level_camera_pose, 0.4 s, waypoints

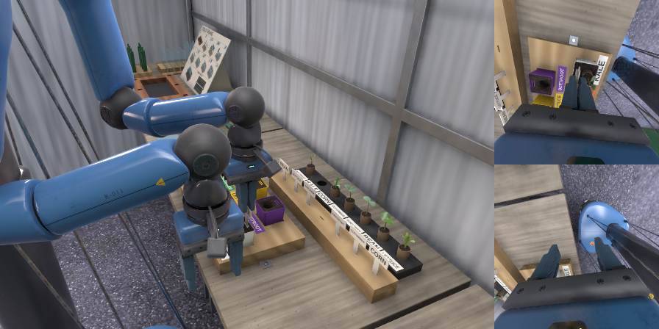R -60 455 431, 0 100 0, -92 0 -40, 67. L -7 476 647, 0 100 0, -92 0 -40, 7. Base. Camera 1457, -1 50 86, 100 1 0
R485614358500600500408500460067 L498619412500600500408500460007 B500500500

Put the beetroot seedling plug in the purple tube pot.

R485614358500600500408500461067 L504614421500600499408500460009
